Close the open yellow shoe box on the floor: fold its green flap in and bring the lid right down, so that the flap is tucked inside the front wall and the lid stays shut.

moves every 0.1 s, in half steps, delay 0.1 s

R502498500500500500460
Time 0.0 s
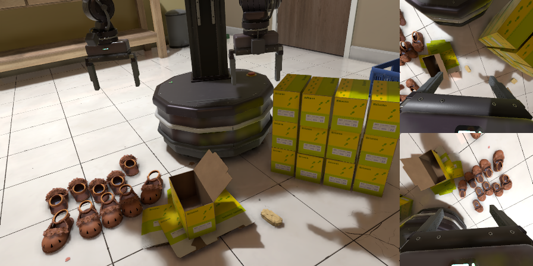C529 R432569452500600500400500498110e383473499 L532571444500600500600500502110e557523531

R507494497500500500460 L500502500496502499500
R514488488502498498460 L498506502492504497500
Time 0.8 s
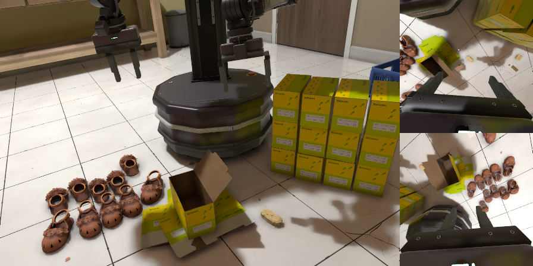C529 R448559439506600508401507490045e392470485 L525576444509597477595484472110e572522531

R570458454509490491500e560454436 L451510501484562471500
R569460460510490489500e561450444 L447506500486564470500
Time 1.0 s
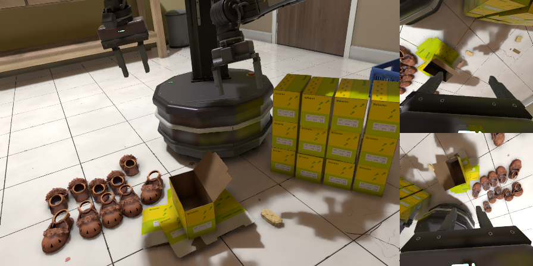C529 R455554433509599512402511487045e398465476 L520578444513594467583472453110e581519523

R568464466510490489500e564452451 L445502502491566466500
R567466472507490491500e565458457 L443496502495566463500
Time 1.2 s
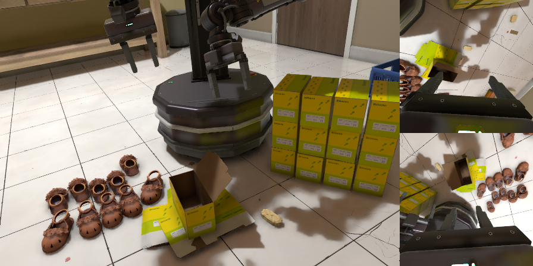C529 R463550428513598516403516484045e405460470 L514579444515590459565460436110e584515512

R566470475508490489500e566460463 L439492501498568459500
R563474481508490489500e566464467 L435490501500568458500
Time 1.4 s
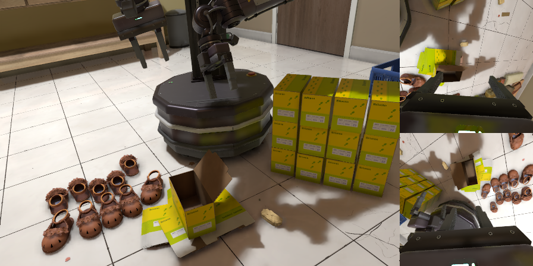C529 R470546425516597519404520480045e412455465 L508578444518587454540451423110e582512503

R563478485508490489500e564478477 L433486500502570456500
R562480491508492489500 L433482500507570453500
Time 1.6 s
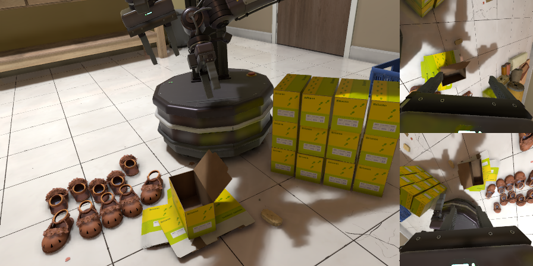C529 R477544423519595523406525477045e419451462 L501577444519584449509447416110e576510496

R559482497508492489500 L432478498509570451500
R558488503508490489500 L432474498511570451500
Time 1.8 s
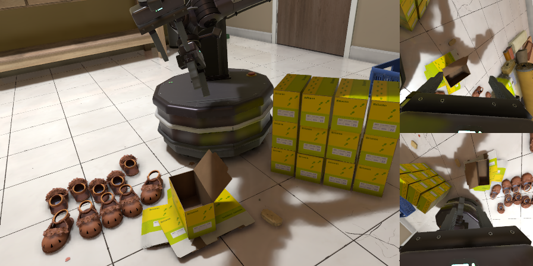C529 R484542422522594527408529475045e425450459 L493575444520581446476450417110e569508492

R557492509508490487500e548496489 L430470498514572449500
R553494514508490487500e540494492 L428468497516572448500
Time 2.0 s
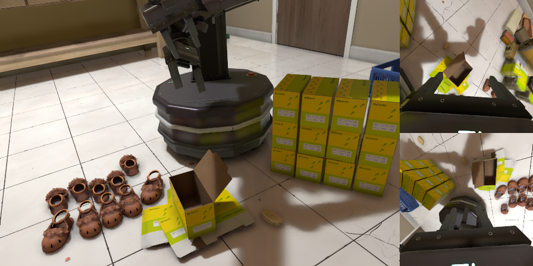C529 R491541422526592531410534473045e431450458 L485572443521580444445462426110e561507489

R542496516506492489500e529504496 L434466496515564452500e424486493
R532500517503494490500 L446470496514554462500e436474493
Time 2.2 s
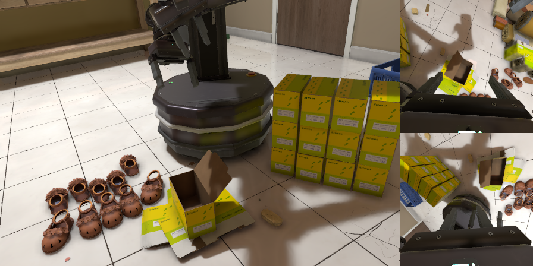C529 R496541424529589535413539470045e435449457 L477569443521579443421480442110e552508488

R522502515503496494500 L462478498510538473500
R514504512503498496500 L478488501507524483500
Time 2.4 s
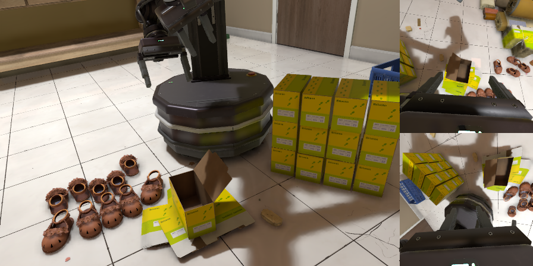C529 R499541425531588536415543469045e436450457 L472566442521579442410494458110e544505488

R507500507 L490492499503512492500
L496496499500504498500
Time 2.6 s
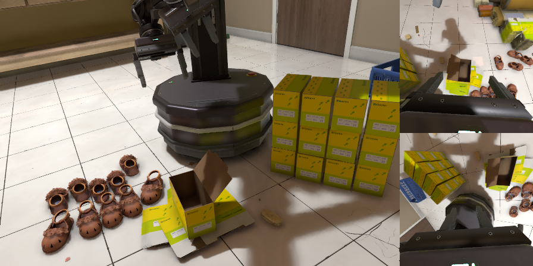C529 R500541426532587537416544469045e437451457 L470565442521579443407500465110e541504488

hold
hold
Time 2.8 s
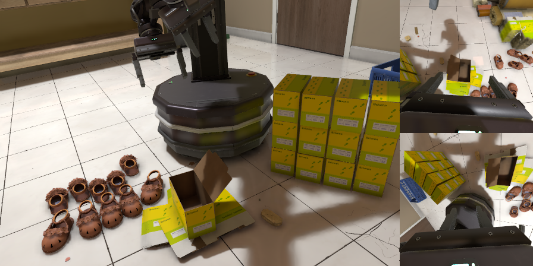C529 R500541426532587537416544469045e437451457 L469565442521579442406500465110e540504488

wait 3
R501498504 L504496503
hold
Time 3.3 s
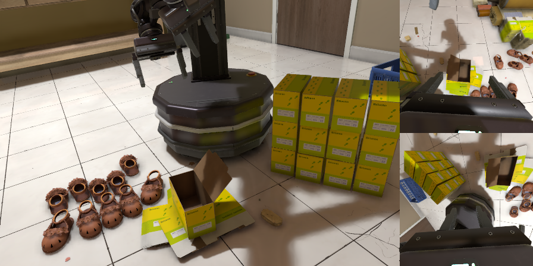C529 R500541426532587537416544469045e436451457 L469565442521579442406500465110e540504488

hold
hold
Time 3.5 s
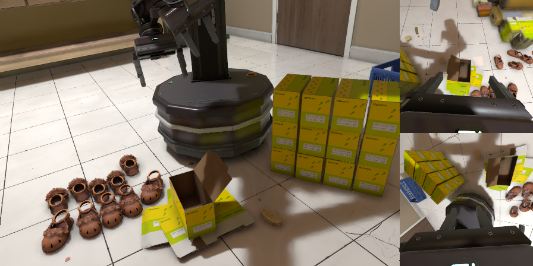C529 R500541427532587537416544469045e436451457 L470565442521579442406500465110e541504488

hold
R500502502 L500504502
R500510502e508514499 L500510500e498510498
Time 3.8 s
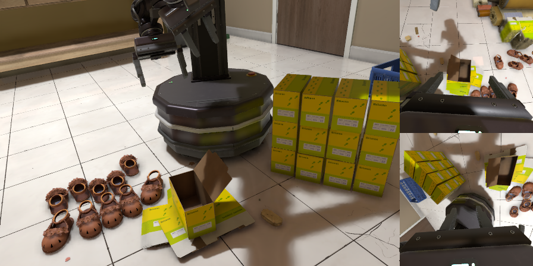C529 R500541427532587537416544469045e436451457 L470565442521579442406500465110e541504488

R502520502e508524499 L500518500e500524500
R502528502e506530499 L502526500e500532500
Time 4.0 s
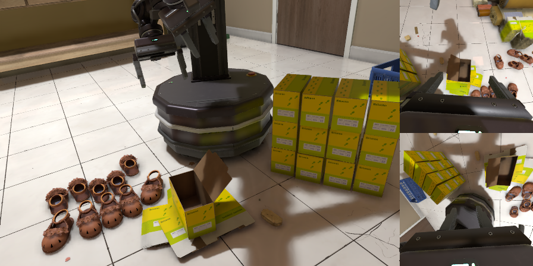C529 R500542427532587537416544469045e436452457 L470566442521579442406500465110e540505488

R502532502e506536499 L502534500e498536498
R500540502e506544499 L500540500e498538498
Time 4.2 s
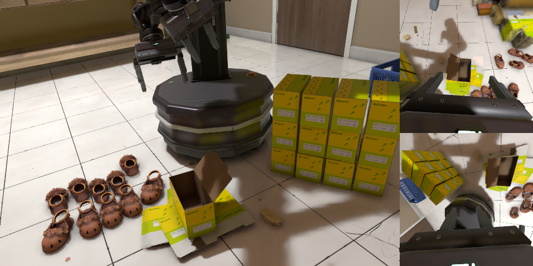C529 R500546427532587537416544469045e436455457 L470569442521579442406500465110e540508488

R500548502e508548499 L500546502e498538498
R500548502e510546499 L502548502e498536498
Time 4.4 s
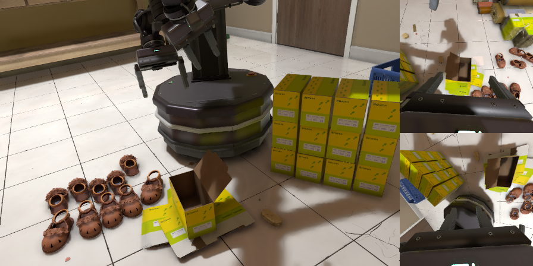C529 R500550427532587537416544469045e436460457 L470574442521579442406500465110e540512488

R500540502e508542499 L502542500e498536498
R500536502e506540499 L500536500e500538498
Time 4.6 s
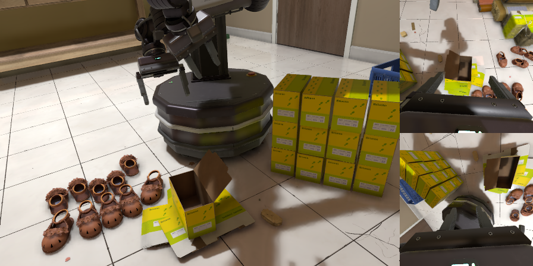C529 R500556427532587537416544469045e437465457 L470580442521579442406500465110e540517487

R502536502e506540499 L500536502e500538500
R502536502e506540499 L502536502e500538500
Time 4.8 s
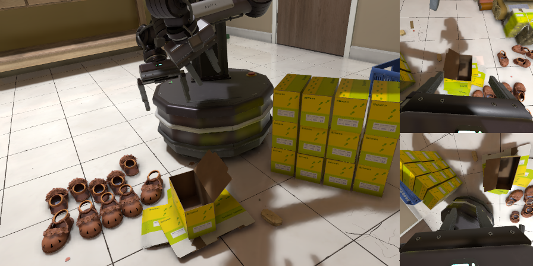C529 R500560427532587537416544469045e437469457 L470584442521579442406500465110e540521487

R500534500e506538499 L502534500e500538500
R500536500e506540499 L500536500e498538498
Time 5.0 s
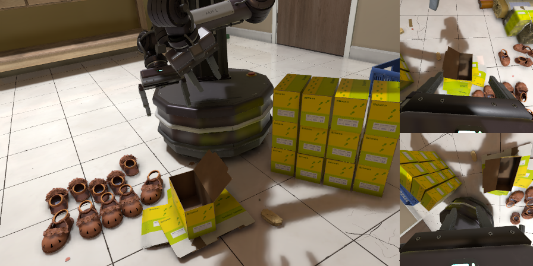C529 R500565427532587537416544469045e437474457 L470588442521579442406500465110e540525487

R500538502e506540499 L500538502e498540500
R500540502e506542499 L500538502e498540500
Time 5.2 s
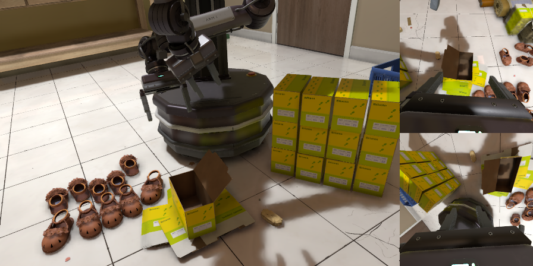C529 R500569426532587537416544469045e437478457 L470592442521579442406500465110e540529487

R500538502e504542499 L502538500e500540500
R502536502e504542499 L502536500e500540500
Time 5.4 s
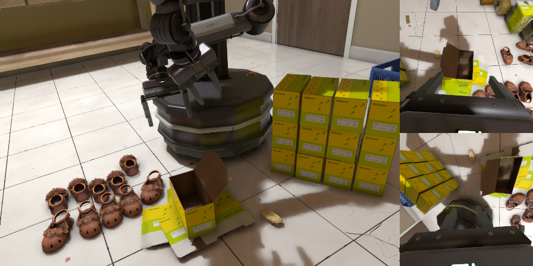C529 R500573426532587537416544469045e437482457 L470597442521579442406500465110e540534487

R502538502e506542499 L500538500e500540500
R500538502e506542499 L500538502e498538500
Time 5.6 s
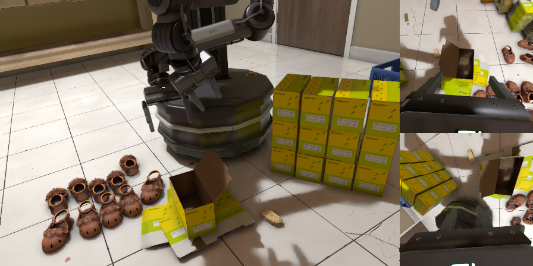C529 R500578427532587537416544469045e437487457 L470601442521579442406500465110e540539487

R500538502e506540499 L502538500e498538500
R500538500e506542499 L500538500e500538498
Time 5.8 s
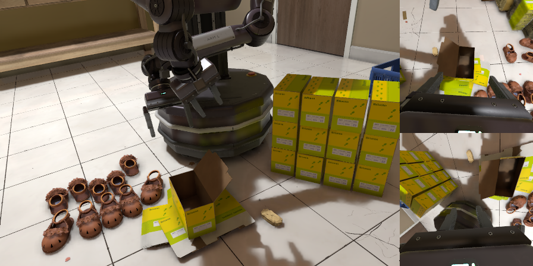C529 R500582427532587537416544469045e437491457 L470606442521579442406500465110e540543487

R502538502e506542499 L500538500e500538500
R500536502e504538499 L502536502e500538500
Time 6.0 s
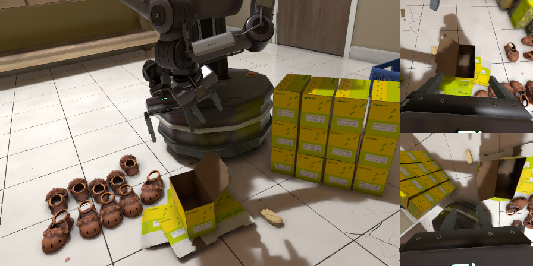C529 R500587427532587537416544469045e437496457 L470610442521579442406500465110e540547487

R500536502e504540499 L502536502e498538500
R500534500e504540499 L500536500e500540500
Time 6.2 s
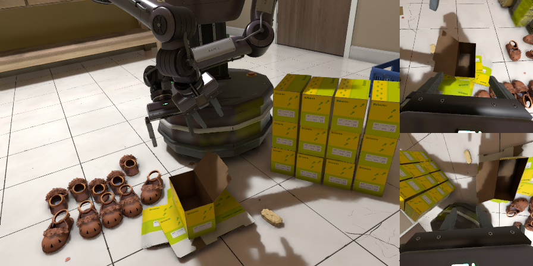C529 R500591427532587537416544469045e437500457 L470615442521579442406500465110e540551487

R500536500e506540499 L500536500e500540500
R500540502e506542499 L502538500e498538500
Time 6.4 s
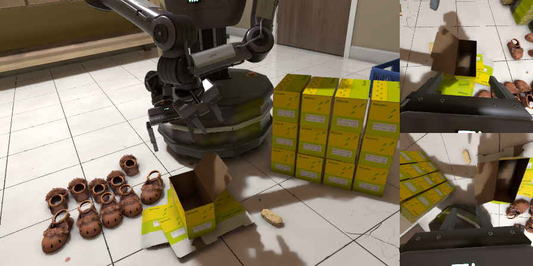C529 R500595427532587537416544469045e437504457 L470619442521579442406500465110e540556487

R502538502e504542499 L500538500e498538500
R502536502e504540499 L500536500e500540500
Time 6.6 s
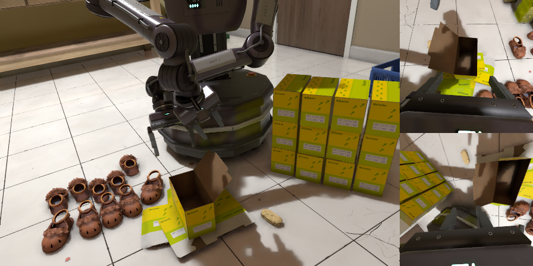C529 R500600427532587537416544469045e437509457 L470623442521579442406500465110e540560487

R500538502e504540499 L500538502e500540500
R500538502e506542499 L500538500e500538500
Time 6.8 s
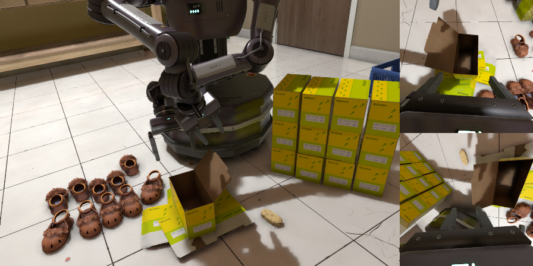C529 R500604427532587537416544469045e437513457 L470628442521579442406500465110e540565487

R500536500e506540499 L500536500e500538500
R500534500e504538499 L502534500e500538500
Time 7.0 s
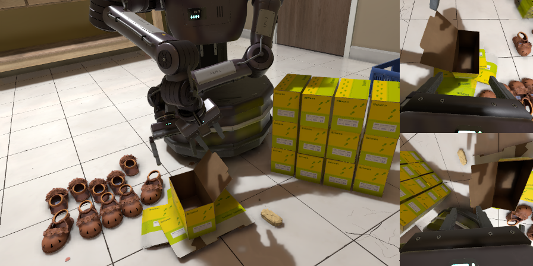C529 R500608427532587537416544469045e437518457 L470632442521579442406500465110e540569487

R500530502e502536500 L502530500e500540500
R500522502e502530500 L500522500e500538502
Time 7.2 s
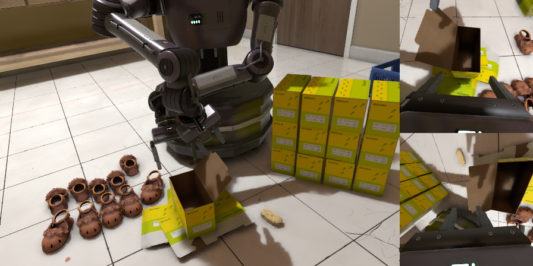C529 R500612427532587537416544469045e437522457 L470636442521579442406500465110e540573487

R500512500e504520501 L500512500e500524502
R502504500 L500504500e500508500
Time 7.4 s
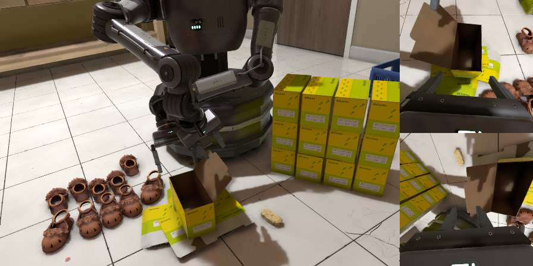C529 R500615427532587537416544469045e437525457 L470639442521579442406500465110e540578488

hold
hold
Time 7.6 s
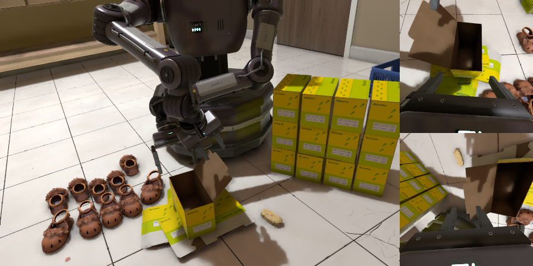C529 R500616427532587537416544469045e436526457 L470639442521579442406500465110e540579488

hold
R500504502 L502504498
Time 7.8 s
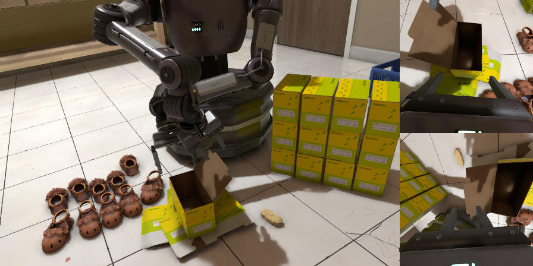C529 R500616427532587537416544469045e437526457 L470640442521579442406500465110e540579488

R502506502 L505510495
R502510502 L508518489
